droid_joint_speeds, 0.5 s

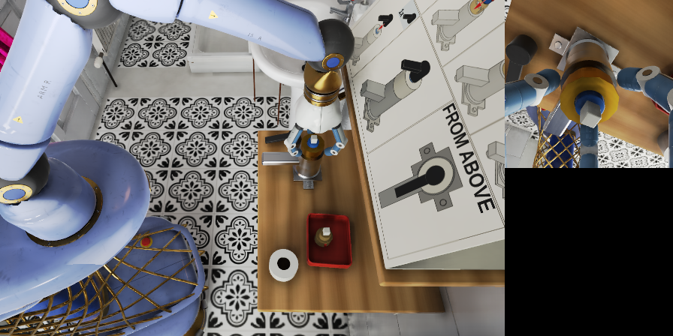R joints -6 39 -23 82 15 60 95, 595 -87 911, 3 -2 -100, -41 -91 1, 56, tips 0 -36 146, 32 18 147, -31 18 147. Torso joints 479. Camera 335 -405 1486, 18 47 -86, 92 -39 -3

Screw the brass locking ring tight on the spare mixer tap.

[0.28, -0.04, 0.45, 0.00, -0.34, -0.03, -1.82, 0.60, 0.000, 0.000, 0.000, 0.000, 0.000, 0.000, 0.000, 0.000, 0.000, 0.000]
